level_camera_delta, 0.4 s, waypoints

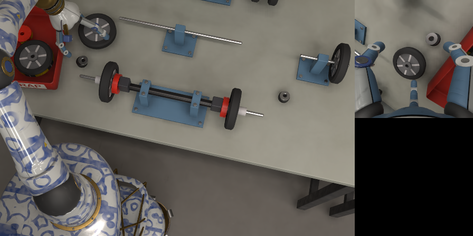R -277 1215 650, 35 93 -8, -91 36 22, 132, tips 0 -74 147, 64 37 146, -64 37 146. Base. Camera 1293, 0 95 30, 100 0 0

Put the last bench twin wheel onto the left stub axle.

R510504542510499541500t500500500i500500500m500500500 B500500500
